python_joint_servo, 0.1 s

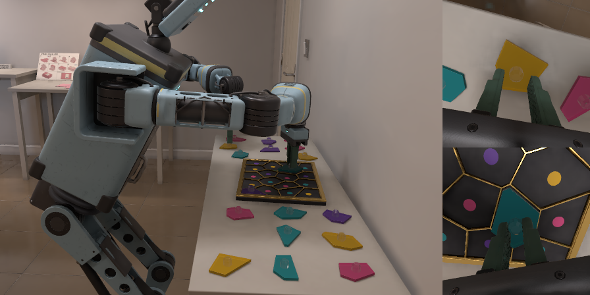R joints 114 2 -90 72 -94 89 -124, 530 48 43, 0 0 -100, -25 97 0, 16. L joints 112 83 -92 139 -97 85 -124, 329 342 35, 0 0 -100, -1 100 0, 31. Torso joints 391. Base. Camera 334 -1221 472, -2 96 -29, 100 3 2
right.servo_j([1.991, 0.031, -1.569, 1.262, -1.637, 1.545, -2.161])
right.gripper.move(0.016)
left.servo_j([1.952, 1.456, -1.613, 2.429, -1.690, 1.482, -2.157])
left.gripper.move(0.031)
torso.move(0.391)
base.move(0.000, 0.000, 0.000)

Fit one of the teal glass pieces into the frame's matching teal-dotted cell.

right.servo_j([1.982, 0.031, -1.575, 1.260, -1.643, 1.536, -2.164])
right.gripper.move(0.000)
left.servo_j([1.925, 1.451, -1.627, 2.423, -1.724, 1.457, -2.155])
